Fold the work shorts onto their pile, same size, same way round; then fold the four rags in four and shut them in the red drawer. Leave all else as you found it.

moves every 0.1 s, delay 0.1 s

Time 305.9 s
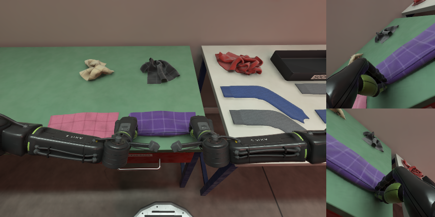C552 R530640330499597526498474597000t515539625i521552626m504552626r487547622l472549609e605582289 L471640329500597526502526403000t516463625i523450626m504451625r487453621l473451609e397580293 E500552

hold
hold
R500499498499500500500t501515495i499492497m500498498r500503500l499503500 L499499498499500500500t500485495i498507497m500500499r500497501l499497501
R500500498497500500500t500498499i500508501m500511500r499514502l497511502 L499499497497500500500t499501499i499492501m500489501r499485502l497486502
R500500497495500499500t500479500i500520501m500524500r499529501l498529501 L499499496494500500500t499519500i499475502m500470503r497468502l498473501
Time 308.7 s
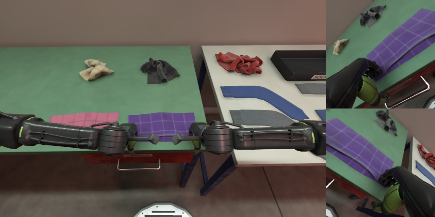C552 R530640317500599489498511599054t515512624i521581625m504581625r487582622l472583609e606577291 L471641316500599490502490401054t515488624i521419625m504418626r487418622l473416609e396575294 E500552

R500482502502500500500 L499482502501500500500m500500499
R501475505503500500500 L498475506503500500500
R501473509503500500500 L496473508503500500500m501500500e496483502
R502476512502499500500 L494475512502501500500
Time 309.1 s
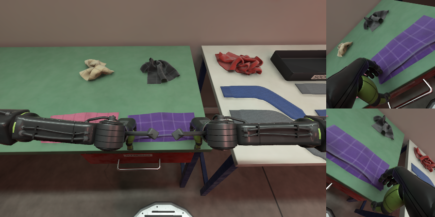C552 R530631320500600493498507600054t515512624i521581625m504581625r487582622l472583609e607573292 L470631319500600493502493400054t515488624i521419625m504418625r487418622l473416609e394570295 E500552

R504480515502498500500 L493480515502502500500
R505482519502498500500 L491483518502502499500
R506483521502498500500 L488483521502502500500
R508485524502498500500e504486500 L486485524501502500500
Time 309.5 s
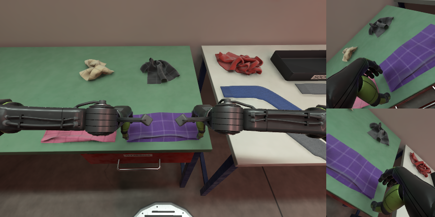C552 R532624329500600496495504600054t515512624i521581625m504581625r487582622l472583609e609568291 L466624327500600496499496400054t515488624i521419625m504418625r487418622l473416609e390564293 E500552

R509487527502498500500 L484486527502502500500
R511488531502498500500 L481488529502502500500
R512489533502498500500 L480489532502502500500e492489493
R513492536502498500500 L478492536502502500500e493491494
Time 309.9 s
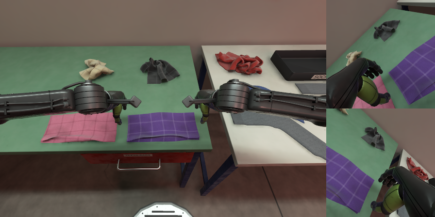C552 R536619340500600498492502600054t515512624i521581625m504581625r487582622l472583609e610564291 L460619339500600497496497400054t515488624i521419625m504418625r487418622l473416609e387561290 E500552

R514494538502498500500 L477493537502502499500e496492496
R512496532 L480496531e498496498
R508497523501499500500 L486497523501501500500
R504498511 L492498511
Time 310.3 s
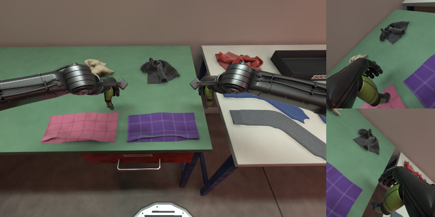C552 R541617355500600499490501599054t515512624i521581625m504581625r487582622l472583609e610562292 L451617354500600499494499400054t515488624i521419625m504418625r487418622l473416609e385557288 E500552

R502498503 L498498502501500500500
hold
hold
B501500500
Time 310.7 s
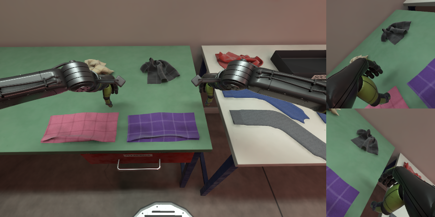C552 R542617358500600500489500599054t515512624i521581625m504581625r487582622l472583609e610562292 L450617356500600500493500400054t515488624i521419625m504418625r487418622l473416609e385557288 E500552

B508501501
R500500499 B520502503
R500501502500500500500 B532503504
R499502504 B537504505
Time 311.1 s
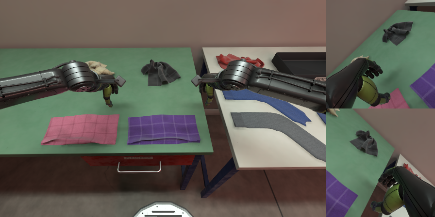C552 R542617359500600500489500599054t515512624i521581625m504581625r487582622l472583609e609562295 L450617357500600501493501400054t515488624i521419625m504418625r487418622l473416609e385557290 E500552

B535504505
B526503503
B512501501
hold
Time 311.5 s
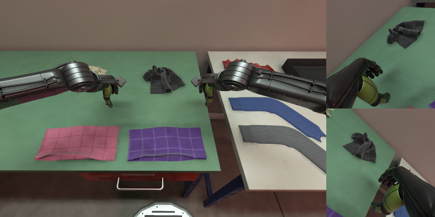C552 R542618356500600499489501599054t515512624i521581625m504581625r487582622l472583609e610562288 L450618354500600499493499400054t515488624i521419625m504418625r487418622l473416609e385557284 E500552

hold
hold
hold
hold
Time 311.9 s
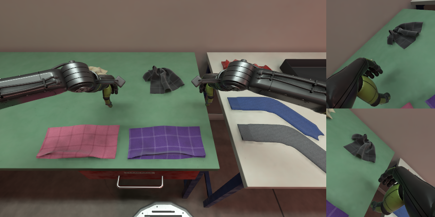C552 R542617358500600500489500599054t515512624i521581625m504581625r487582622l472583609e610562293 L450617356500600501493501400054t515488624i521419625m504418625r487418622l473416609e384557289 E500552

hold
hold
hold
hold
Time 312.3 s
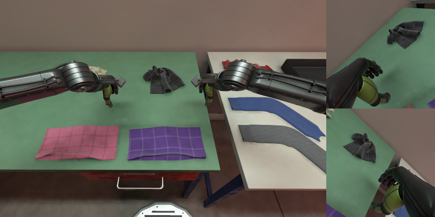C552 R542617357500600500489500599054t515512624i521581625m504581625r487582622l472583609e610562292 L450617355500600500493500400054t515488624i521419625m504418625r487418622l473416609e385557287 E500552

R501498498500500502500t500496500i500505500m500505500r500505500l500505500 L506500504t500496500i500504500m500504500r500504500l500504500
R501498497500501504500t500492500i500508500m500508500r500508500l500506500 L512502512t500493500i500503500m500502500
R503497495500502507500 L518504518t500496500i500503500m500504500
R504496494499502509500l500503499 L523504521t501492499i500504499
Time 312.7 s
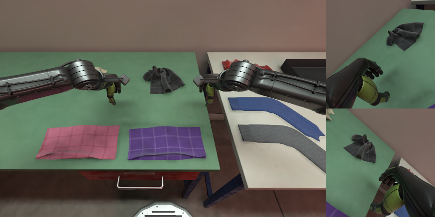C552 R542617356494600500491500600067t515506624i521588625m504588625r487589622l472589609e612562290 L454618360500600500493500400047t515483624i521422625m504421625r487422622l473420609e389558293 E500552

R504496493499501510500 L525504523t500501500i500501500m499500500
R503496492500501510500 L525503523m500501500
R503496492500502510500 L525504523501499500500
R503496492499502510500 L524504524m500501500e531501520
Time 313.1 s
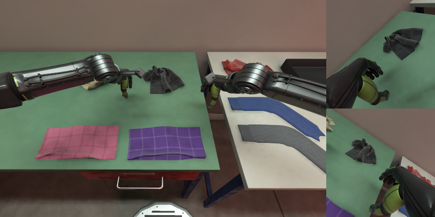C552 R543615354481598499493499600070t515504624i521589625m504589625r487590622l473589609e615563285 L464620370500600500493500400045t515483624i521423625m504422625r487422622l473420609e398560300 E500552

R503496493499502510500 L524504524e533502519
R502496493500502510500 L524503524e532503516
R502496493500502510500 L524504523
R503496493499502510500 L524504523
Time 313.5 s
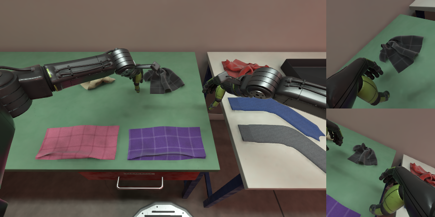C552 R543614351466594499496499600070t515504624i521589625m504589625r487590622l473589609e620563279 L475623381500600500494500400046t515484624i521423625m504423625r487422622l473420609e411561308 E500552

R503496493499502509500 L524504523500499500500
R502497493500501509500 L523505522
R501497494500501508500 L518504518
R500497495500501505500 L512502512
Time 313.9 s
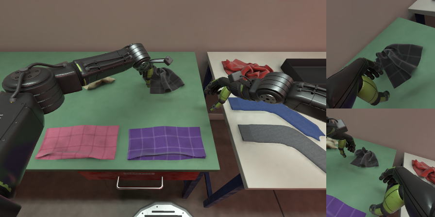C552 R544612348452588500499500600070t515504624i521589625m504589625r487590622l473589609e623563272 L486625392500600499495499400046t515484624i521423625m504423625r487422622l473420609e430563313 E500552

R499497497500501503500 L505500506
R499499498500500501500 L500499501
R499499499
hold
